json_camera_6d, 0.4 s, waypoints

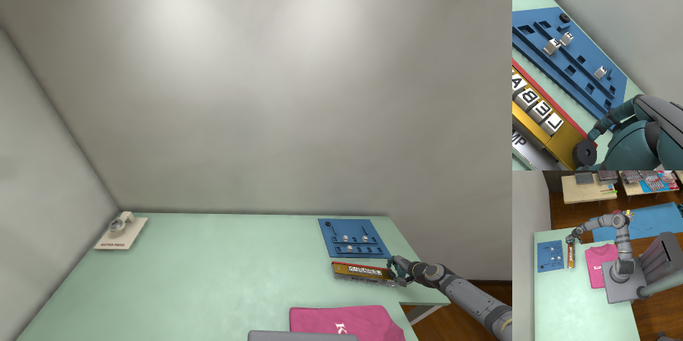R 525 394 703, 0 81 58, 15 -58 80, 19, tips 9 16 105, 17 57 105, 6 38 58. Base. Camera 1576, 0 -81 -58
{"arm": {"position": [0.525, 0.394, 0.703], "rotation": [-0.988, -0.087, 0.125, 0.152, -0.577, 0.802], "gripper": 0.019, "thumb": [0.009, 0.016, 0.105], "index": [0.017, 0.057, 0.105], "middle": [0.006, 0.038, 0.058]}, "base": [0.000, 0.000, 0.000]}

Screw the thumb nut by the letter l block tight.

{"arm": {"position": [0.525, 0.394, 0.703], "rotation": [-0.988, -0.087, 0.126, 0.153, -0.577, 0.802], "gripper": 0.001, "thumb": [0.003, 0.030, 0.104], "index": [0.024, 0.043, 0.103], "middle": [0.006, 0.038, 0.058]}, "base": [0.000, 0.000, 0.000]}
